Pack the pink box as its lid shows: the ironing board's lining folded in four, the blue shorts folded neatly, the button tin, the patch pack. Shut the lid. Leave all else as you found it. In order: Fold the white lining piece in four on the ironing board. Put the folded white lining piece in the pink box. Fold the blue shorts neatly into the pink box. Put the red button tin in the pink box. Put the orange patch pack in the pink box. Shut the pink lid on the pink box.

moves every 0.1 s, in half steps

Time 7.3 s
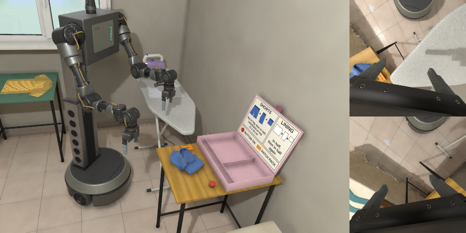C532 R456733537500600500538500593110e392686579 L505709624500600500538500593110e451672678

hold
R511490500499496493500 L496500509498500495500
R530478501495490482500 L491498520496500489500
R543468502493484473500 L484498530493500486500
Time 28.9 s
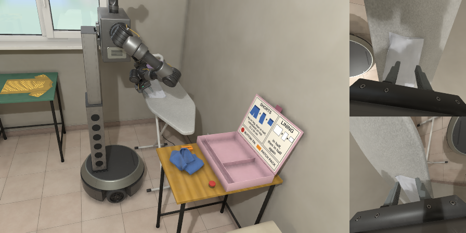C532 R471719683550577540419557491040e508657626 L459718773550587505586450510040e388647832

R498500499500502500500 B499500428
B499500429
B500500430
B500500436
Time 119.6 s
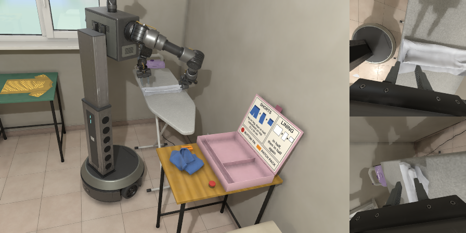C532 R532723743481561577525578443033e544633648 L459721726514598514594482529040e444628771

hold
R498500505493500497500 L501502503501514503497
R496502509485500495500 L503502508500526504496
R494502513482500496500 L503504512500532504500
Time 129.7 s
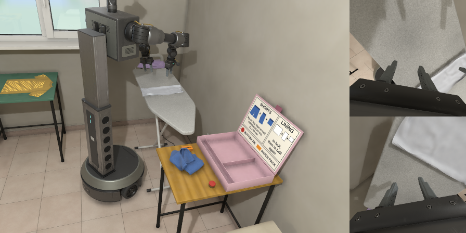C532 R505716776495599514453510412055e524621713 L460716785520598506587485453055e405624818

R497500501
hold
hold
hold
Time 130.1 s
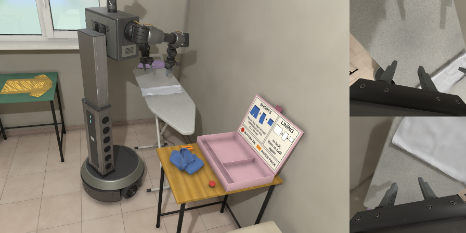C532 R505716776495599514453510412055e523621713 L460716785520598506587485453055e405624818

hold
B500500496
B500500484
B500500467
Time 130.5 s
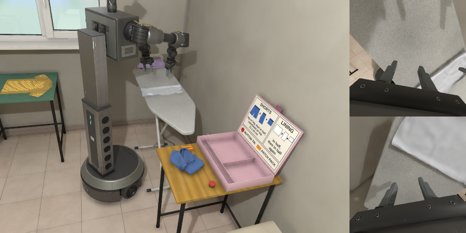C532 R506716774496599514452510413055e524621711 L462716784520598506586485452055e407624818

R504498495 L504498495 B500500451
B500500440
R504500495 B500500435
L501500498 B500500435
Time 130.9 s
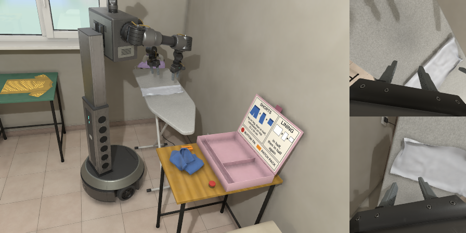C532 R521716753498599514438510422055e527620688 L479716770521598502577485438055e431624814

B500500441
B500500451
B500500464
B500500481
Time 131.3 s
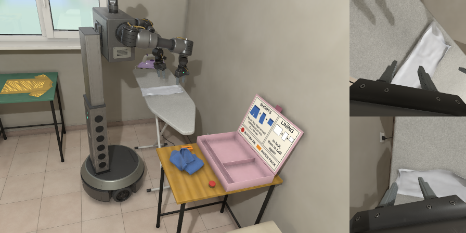C532 R530716733500599515427510433055e527621668 L491716757521598500567485427055e450624807

R498500504 L498500504
hold
hold
hold
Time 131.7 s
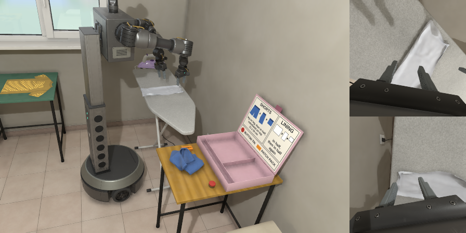C532 R531716732500599514426510433055e527621667 L492716756521598499566485426055e451624807

hold
R501500498500500500497 L503500499500498500497
R501504503497504501500 L510502507495488502500
R499508508497510501494 L517506516491476505500
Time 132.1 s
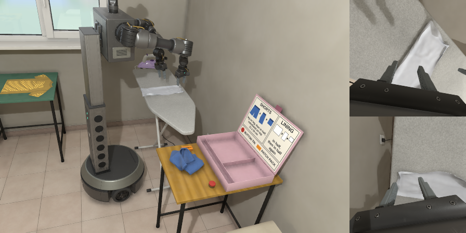C532 R531716732500599514425509434052e526621668 L493716756521598499568485429052e451624807

R498510510497512503500 L521508521489470504497
R500510509497512503500 L523510522489470504495
R501508507495512502500 L525508518489470506500
R499510506496512500495 L525506518489470506497
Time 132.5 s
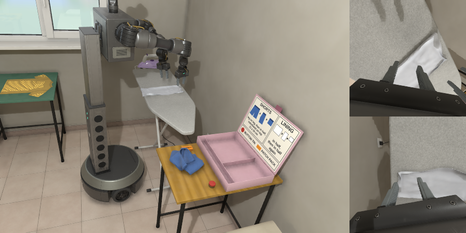C532 R531718734500599511420506441049e524623672 L498718761517598495583483447047e450626808

R499510506496512500500 L525506518489470504500
R499510508497510503497 L522508519489470504497
R500508509497510503500 L522508519489470504500
R500510509495512502500 L524508520489472504497
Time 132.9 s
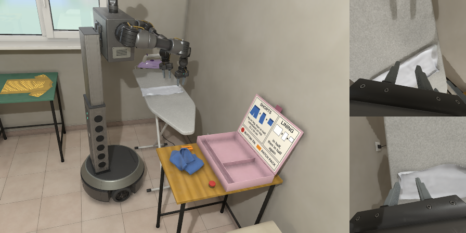C532 R531720736499600508415503448041e521624677 L503719765515598491593482468041e449628808

R500510509495512502500 L525506518489472504500
R500510509496512500496 L526508514489470504500
R499514513496512500500 L532514508490470507500
R495518515496510498500 L538520499490472508500
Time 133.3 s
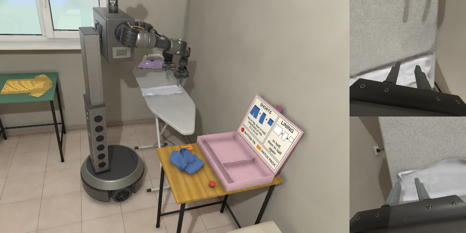C532 R531723738499600504411501455037e517627683 L509722768514598486598485490038e450631805

R497520516498510499500 L544522496489472510500
R499520517498512499500 L546524497491472511497
R496520518496512498500 L544522496491472509500
R494520517496512498497 L542522495491472509500
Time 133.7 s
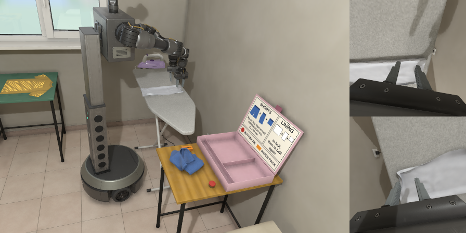C532 R530727742499600502407500463037e510630690 L518727767509598481599493512035e457634793

R495518515496510498500 L537520497494474508500
R496516514496508498500 L526524496494478508500e543508401
R497512512498508499500e451512539 L525516498495482506500e539508386
R499504508e473508521 L522502499
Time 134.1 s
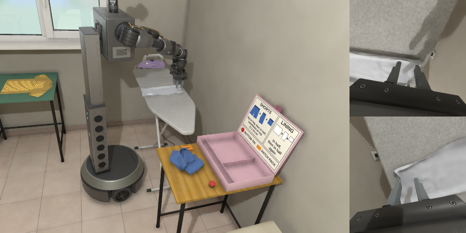C532 R529731745500600500405500469034e499633699 L524731766506597477596501528035e466636772

R501500503e493502506 L514496502501496498500
Re499500502
hold
hold
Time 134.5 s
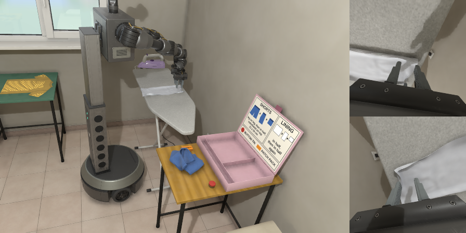C532 R529731745500600500405500470034e498634700 L526731766507597477595500530035e467636768

hold
hold
hold
hold
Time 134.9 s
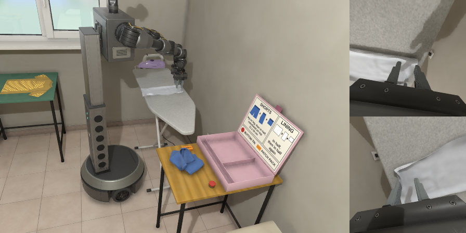C532 R529731745500600500405500470034e498634700 L526731766507597477595500530035e467636768

R500500500
R501500498
hold
hold
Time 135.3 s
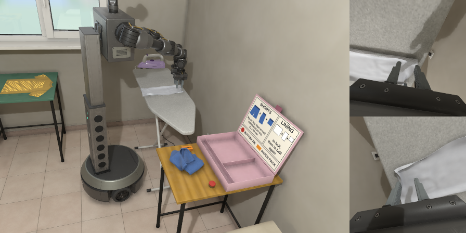C532 R529731745500600500405500470034e499634699 L526731766507597477595500530035e467636768

hold
hold
R491518500 L496518498
R487536500e471526511 L493536497
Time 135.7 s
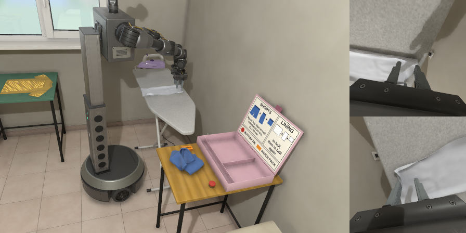C532 R529732745500600500405500470034e498635700 L526732766507597477595500530035e466637768

R487534499 L493532497
R498520499 L497518501
R500514500 L502510501500500500497
R500516500 L500510500
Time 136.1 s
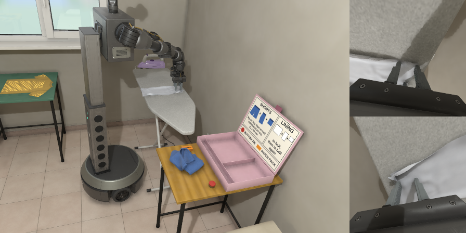C532 R527737745500600500405500470034e493639702 L525737766507597477595500530035e466640765

L500510500
hold
R501506498
hold
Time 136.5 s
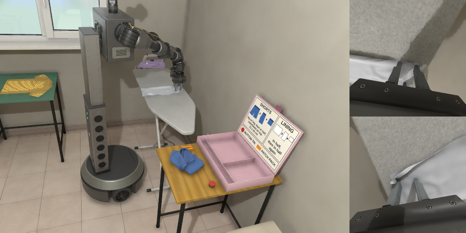C532 R528738745500600500405500470034e492640702 L525737766507597477595500530032e465641765

R500506500500500500490 L500504500500500500490
R500506500500500500490 L500504500500500500490
R500506500499500502490 L500504500499500502490
R501506498499500502490 L498504499499500502490
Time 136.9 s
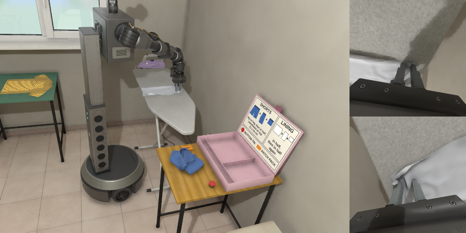C532 R528738745500600500405500470024e491640702 L525737766507597477595500530013e465641765

R499506497500500500490 L498504499499500502493
R499506497500500500490 L498504499500500500494
R499506497499500502492
R499506497499500502493
